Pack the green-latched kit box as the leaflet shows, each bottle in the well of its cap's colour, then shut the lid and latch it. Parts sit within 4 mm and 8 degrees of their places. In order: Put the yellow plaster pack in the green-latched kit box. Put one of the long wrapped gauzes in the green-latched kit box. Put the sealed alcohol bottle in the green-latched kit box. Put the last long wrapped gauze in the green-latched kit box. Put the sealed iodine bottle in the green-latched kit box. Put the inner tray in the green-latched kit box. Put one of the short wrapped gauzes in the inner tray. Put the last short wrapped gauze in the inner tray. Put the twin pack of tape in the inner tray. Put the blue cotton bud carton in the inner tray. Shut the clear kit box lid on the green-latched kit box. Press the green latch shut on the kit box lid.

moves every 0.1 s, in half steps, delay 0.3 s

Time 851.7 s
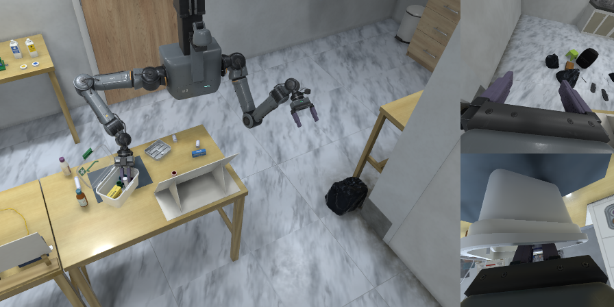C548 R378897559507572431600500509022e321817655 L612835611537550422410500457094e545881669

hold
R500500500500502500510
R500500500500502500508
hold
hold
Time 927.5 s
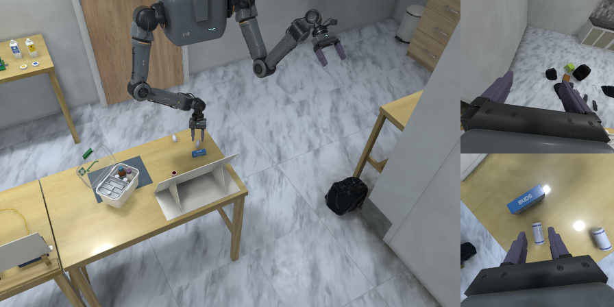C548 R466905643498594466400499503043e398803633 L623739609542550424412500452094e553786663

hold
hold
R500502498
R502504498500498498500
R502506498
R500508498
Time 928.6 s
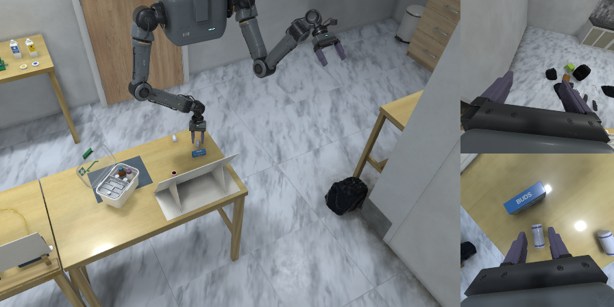C548 R466908643500594466400500502043e399803633 L623740609542550424412500452094e553786663

R498508498
R500504498
hold
hold
R500500500500500500474
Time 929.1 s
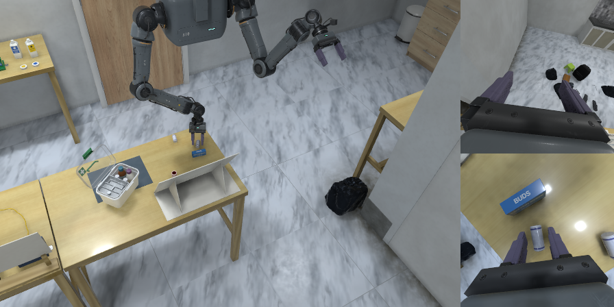C548 R466910642500594466400500502043e399804634 L623740609542550424412500452094e553786663

hold
hold
hold
hold
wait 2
R500500500500500500495
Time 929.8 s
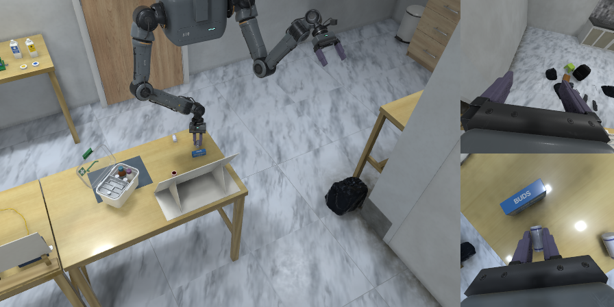C548 R466910642500594466400500502022e399804634 L623740609542550424412500452094e553786663

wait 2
R494486496500498500500
R487470489500496500500
R467460470500488500500e449478469
R450454455500480500500e432462457
R435448443500474500500e423444442
R429446432500468500500e417430436
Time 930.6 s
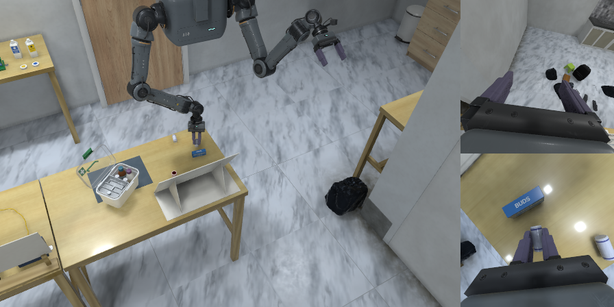C548 R463905639501594466400501497022e393801630 L623739609542550424412500452094e553786663

R425448430500462500500
R423450432500460500500
R421454430500458500500
R422458428500456500500
R420462428500456500500
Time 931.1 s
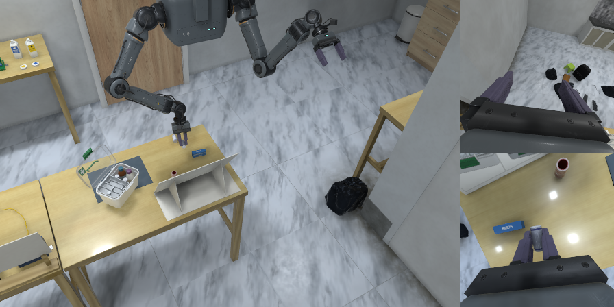C548 R443890621512594468406500465022e371781614 L623740609542550424412500452094e553786663

R419464430500458500500
R418470428500458500500
R416476426500458500500
R414480426500460500500
R416484426500464500500
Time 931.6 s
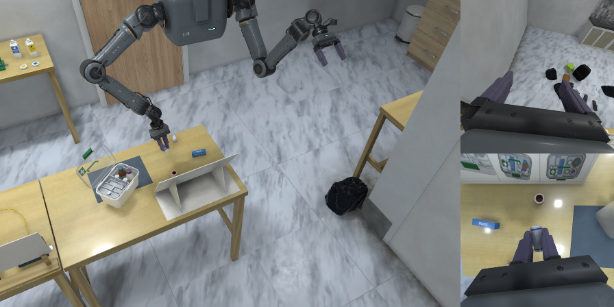C548 R420879601524594475429500430022e352756611 L623740609542550424412500452094e553786663

R416490426502468500500
R414494426502472502500
R412496423500482502500
R412500423
R410506423
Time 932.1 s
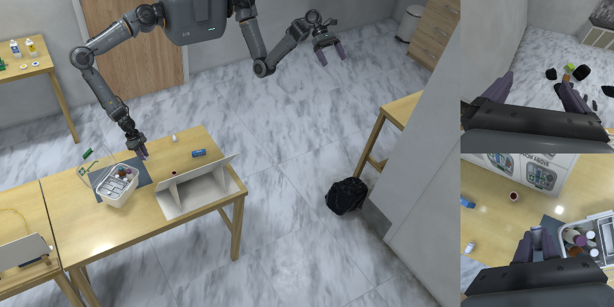C548 R396876580530594485456500410022e345745614 L623740609542550424412500452094e553786663

R412510423
R416514426
R417516430
R429518440
R444522453
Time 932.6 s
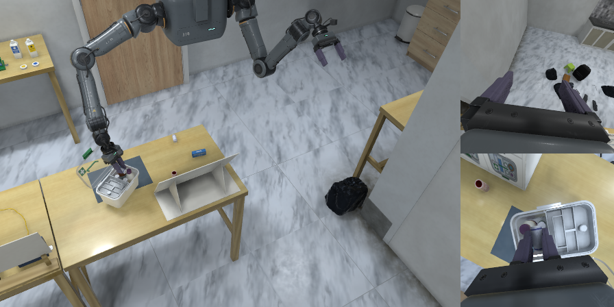C548 R372877559531594486458500409022e348748611 L623740609542550424412500452094e553786663

R467530476
R490532494
R498522500
hold
hold
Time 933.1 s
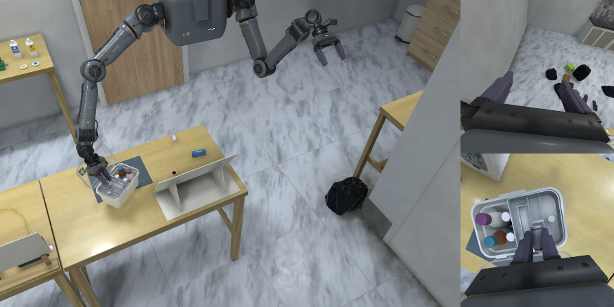C548 R359884549531594486458500409022e358760607 L623740609542550424412500452094e553786663

hold
R502500498500498500500
R500502496500498498500
R500504492
R500506496
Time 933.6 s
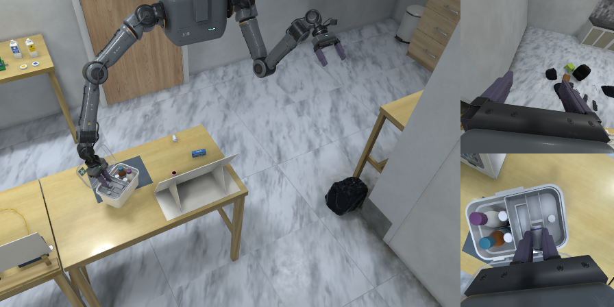C548 R359885548531594486459500409022e358761607 L623740609542550424412500452094e553786663

R500508498
R498510500
R500508500
R500508500498500500500
R500508500
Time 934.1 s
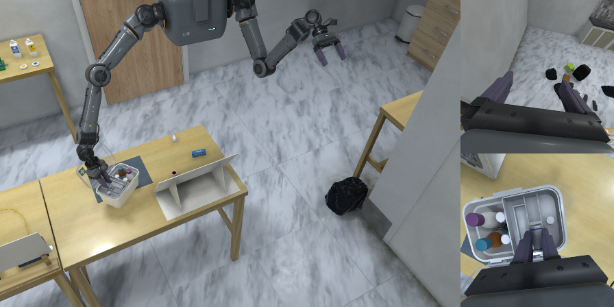C548 R359887547532594486459500409022e361764607 L623740609542550424412500452094e553786663

hold
hold
hold
hold
hold
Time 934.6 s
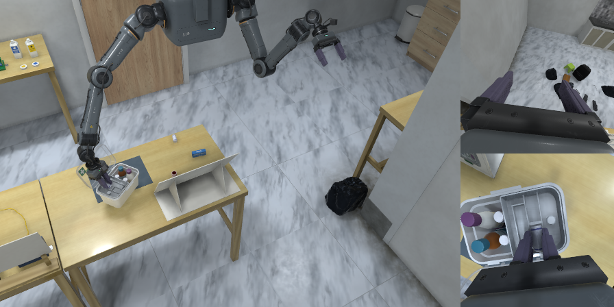C548 R359889547532594485459500409022e362766607 L623740609542550424412500452094e553786663

R500500500500500500510
R500500500500500500508
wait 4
R500492500
R500476500
R504456506500502500514
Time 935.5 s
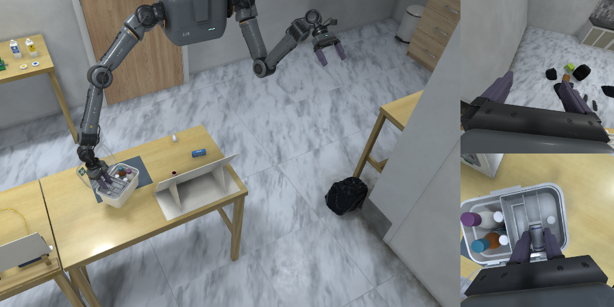C548 R359889547532594485459500409030e362766607 L623740609542550424412500452094e553786663

R513440521500506500500
R530438546502510500500e433412525
R549446569502514498500
R564464583500516498500
R567484592500518500500
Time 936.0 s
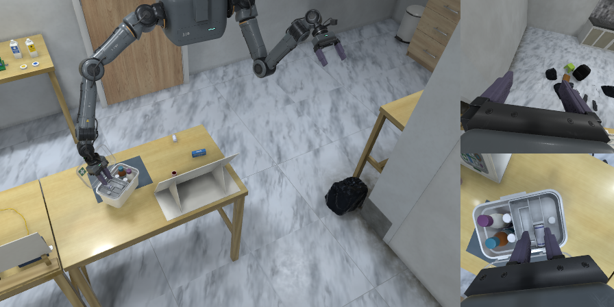C548 R361878551531594484456499410031e349749610 L623740609542550424412500452094e553786663

R569500592502520498500
R567510592502520498500
R565516591500522498500
R565520591500524500500
R563522591500524500500
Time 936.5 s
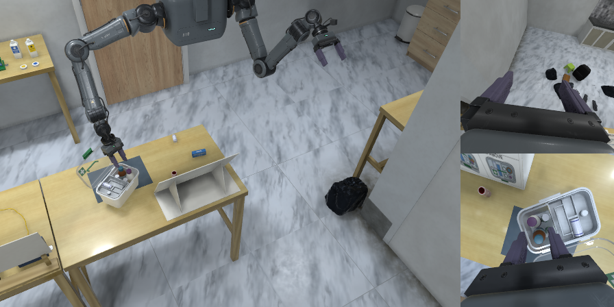C548 R379872574528594480441500419044e339740619 L623740609542550424412500452094e553786663

R564524589500524498500
R561524591500524500500e521542487
R561524593500524500500e527550485
R561524591500524500500
R559524593500522500500
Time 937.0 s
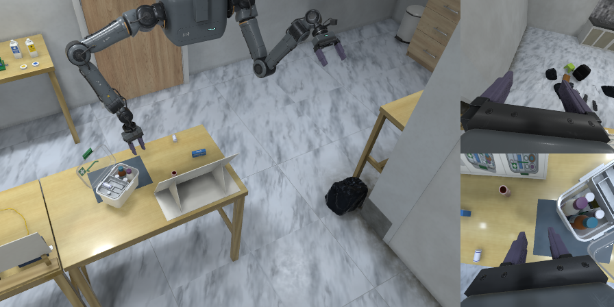C548 R396878600523594474424500435044e342747619 L623740609542550424412500452094e553786663

R559524595500522500500
R559524593500522500500
R559524593500520500500
R557524595500520500500
R557528595500518500500e568592533
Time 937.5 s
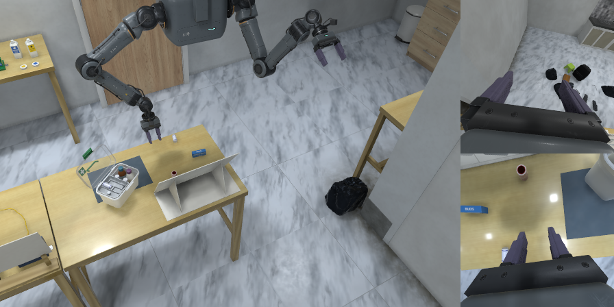C548 R413884626516594470411500454044e352768619 L623740609542550424412500452094e553786663

R555530595500516500500e576590540
R545542570498512500500e564570543
R524562531
R510564501500502500500
R502550492
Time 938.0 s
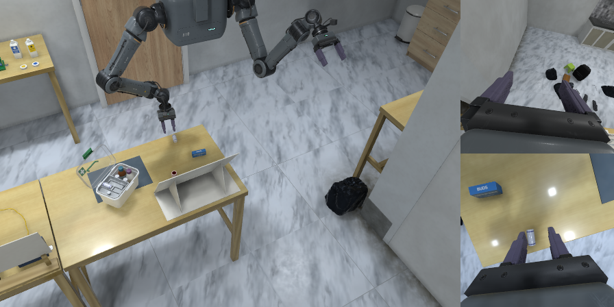C548 R429892652511594468405501470044e370791629 L623739609542550424412500452094e553786663

R500532496
hold
hold
hold
hold
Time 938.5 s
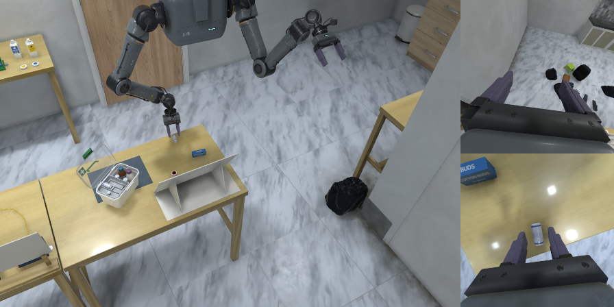C548 R431905653510594467404500472044e374795633 L623740609542550424412500452094e553786663

R500502500
R502504498
R502506498
R502510500
R500510500
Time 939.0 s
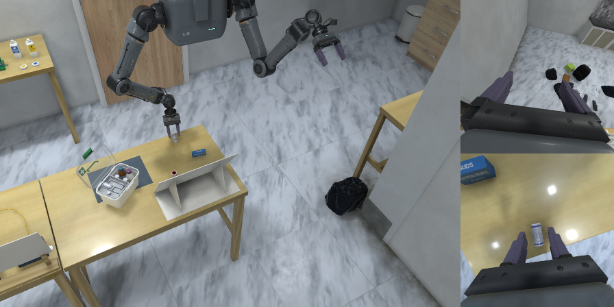C548 R431906653510594467404500472044e374795633 L623740609542550424412500452094e553786663

R500510498
R500510498
R500510500
R500510500
R500508498
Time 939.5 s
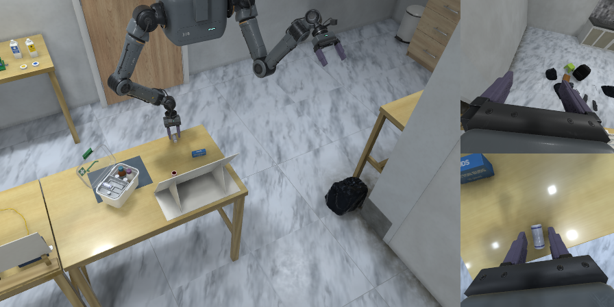C548 R431908653510594467404500472044e375796634 L623740609542550424412500452094e553786663

R500506498
hold
hold
R500500500500500502474
hold
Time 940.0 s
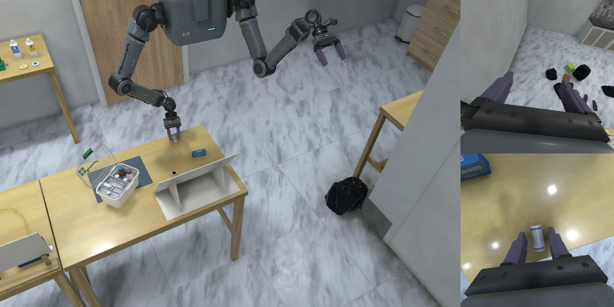C548 R431910652510594467404500472044e375796635 L623740609542550424412500452094e553786663

hold
hold
hold
hold
hold
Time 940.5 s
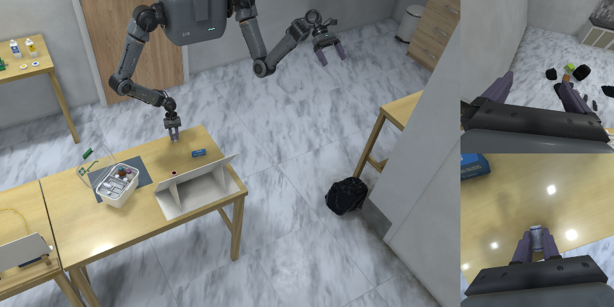C548 R431910652509594467404500472022e375797635 L623740609542550424412500452094e553786663

R500500500500500500495
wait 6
R500486494
R499472482500498498500
R498466454500494498500
R500464428500490500500
R499460406500486500500
R495458396500482500500
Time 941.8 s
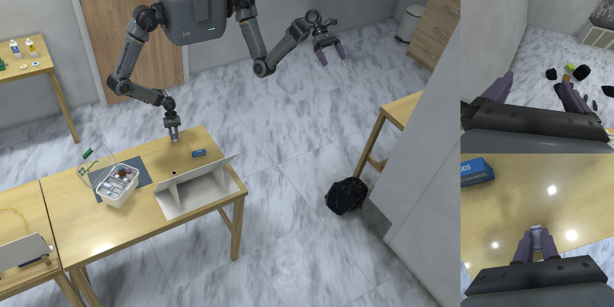C548 R431905648511594468405500470022e372793631 L623740609542550424412500452094e553786663

R487460393500480500500
R483464393500478500500
R477466393500478500500
R471468394500478500500
R463470396500476500500
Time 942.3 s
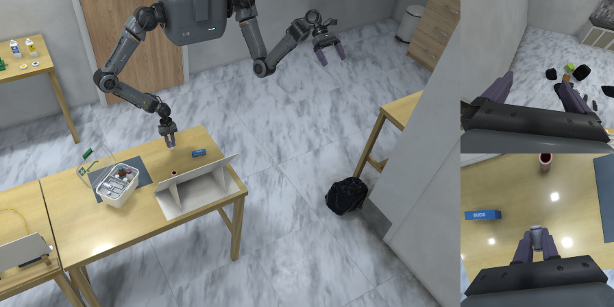C548 R429894619516594469412500453022e361777618 L623740609542550424412500452094e553786663

R455472398502476500500
R449476401502476500500
R443478405500474500500
R437480407500474500500
R433482408500476500500
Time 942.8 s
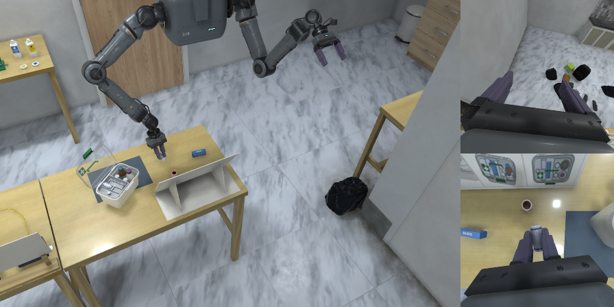C548 R418886590522594474424500435022e354761612 L623739609542550424412500452094e553786663

R428484412500476500500
R426486414500478500500e503480486
R424488416500480500500e509486482
R420490418500480500500
R418494424500480500500
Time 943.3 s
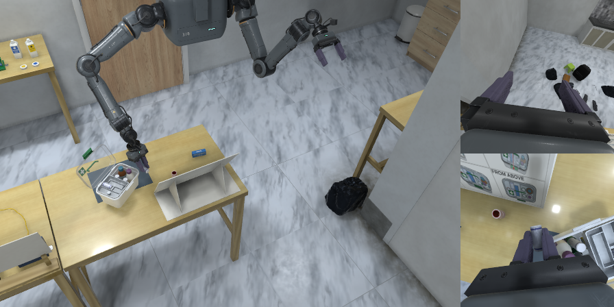C548 R399882565528594480442500419022e351753610 L623740609542550424412500452094e553786663

R422496428500484500500
R431500440500488500500
R444508457500490500500
R467522476
R490530492
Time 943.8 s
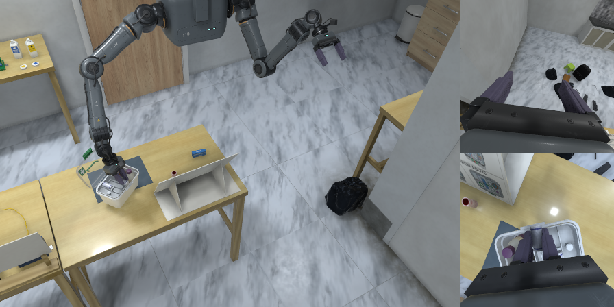C548 R377880545532594486456501410022e358755605 L623739609542550424412500452094e553786663

R500522500
R500506502498500502500
hold
hold
R502502500
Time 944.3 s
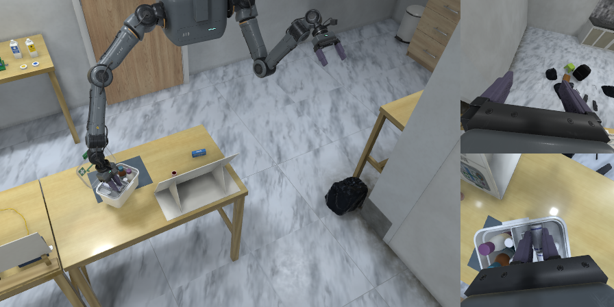C548 R373885542531594486459500409022e364762603 L623740609542550424412500452094e553786663

R500504498
R498506498
R498508498500498500500
R498510500
R500510500
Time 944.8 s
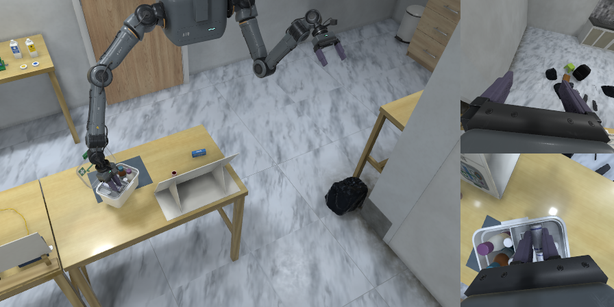C548 R373885541531594486459500409022e364762603 L623740609542550424412500452094e553786663

R502510500
R500508500
R500508500
hold
R500502500
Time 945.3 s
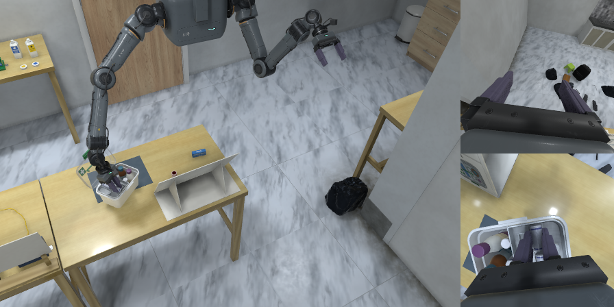C548 R373888541532594486460500409022e367765603 L623739609542550424412500452094e553786663

hold
hold
R500500500500500500510
R500500500500500500508
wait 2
R500498500
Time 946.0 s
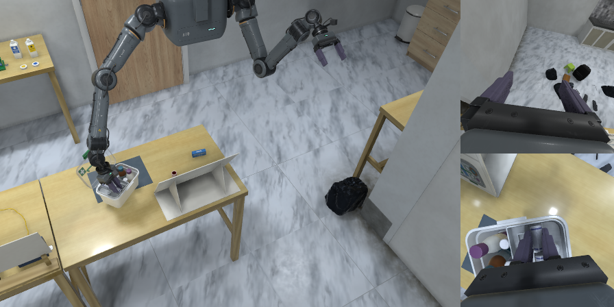C548 R373889541531594486460500409022e368766603 L623740609542550424412500452094e553786663

R500484500
R502472502500502498522
R517466515498506498500
R540466532494512496500
R562476549490520492500
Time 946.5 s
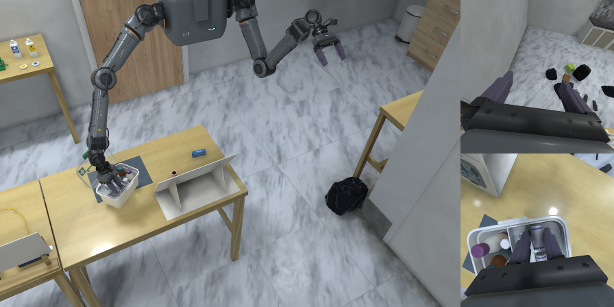C548 R373886542532594486459500409030e364763603 L623739609542550424412500452094e553786663

R575486560489526489500
R585494564485532487500
R587498562483536485500
R585504564483538483500
R585510560481538483500
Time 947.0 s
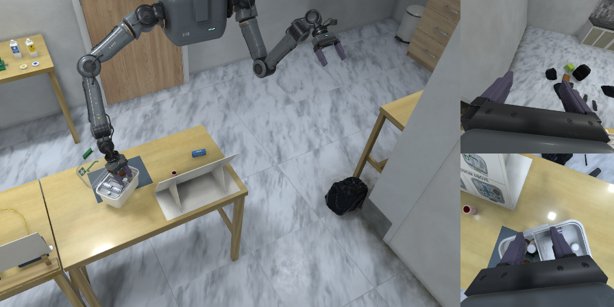C548 R388880553534590472443496418052e349753612 L623740609542550424412500452094e553786663

R585516558481540483500e521556511
R585522556481540483500
R583526554483538485500
R581532556483536487500
R579536554483532489500
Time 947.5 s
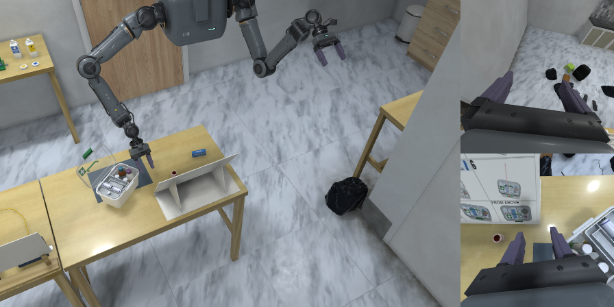C548 R411882570531578445416495445052e352765617 L623740609542550424412500452094e553786663

R576542550487528489500
R561548529490520492500
R542550508492512496500
R520544493
R506532490
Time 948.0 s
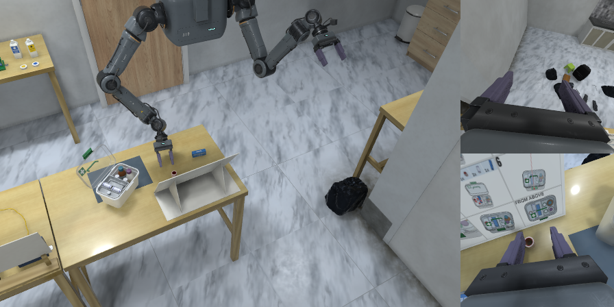C548 R433892585520566428403501474052e371791627 L623739609542550424412500452094e553786663

R500518492
R500506498
hold
hold
hold
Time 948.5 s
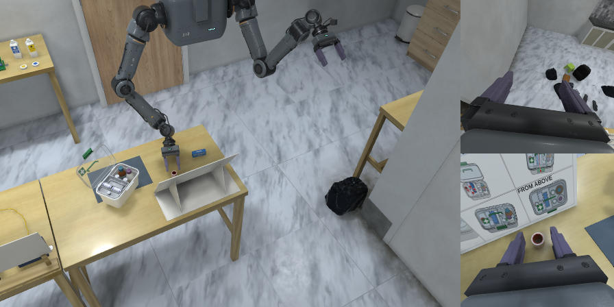C548 R437901583518564425403501478052e379796630 L623740609542550424412500452094e553786663

R502504498
R504508498500500502500
R504508496
R500508496
R500508496
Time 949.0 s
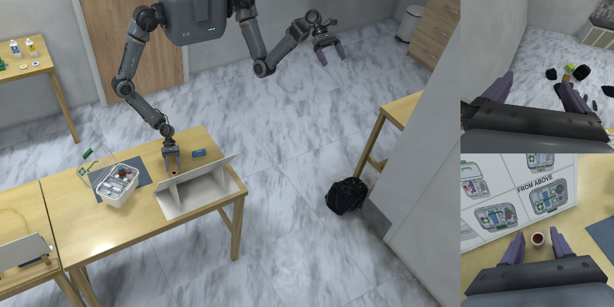C548 R437902583518564425403501478052e379797630 L623740609542550424412500452094e553786663

R502510498
R502510498
R500510496
R498508496
R500508498
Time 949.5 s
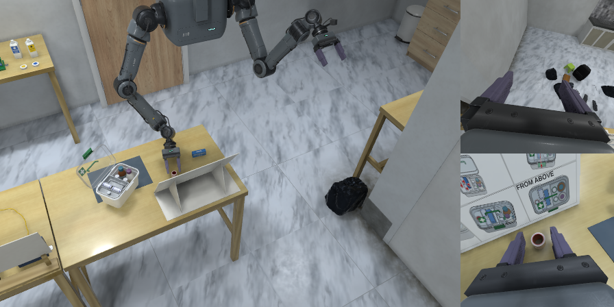C548 R438904582517564425403500477052e382798631 L623740609542550424412500452094e553786663

R502510498
R502508496
R500504498
hold
hold
